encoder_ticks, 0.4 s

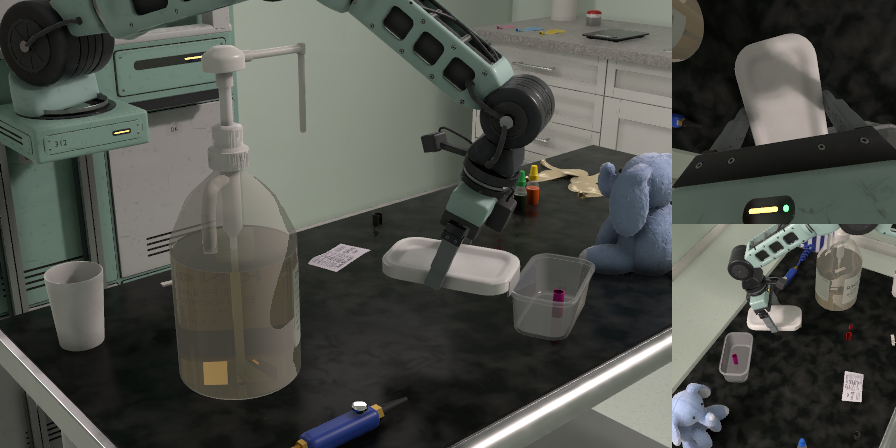R joints -28 66 0 60 4 75 0, 729 162 1007, -35 -10 -93, -43 90 6, 97. Torso joints 844. Camera 1455 -609 1458, -73 59 -35, 63 78 -1
1735,2800,2048,2730,2094,2901,2045,97,844

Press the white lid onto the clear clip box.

1738,2812,2045,2698,2178,2888,2209,88,844
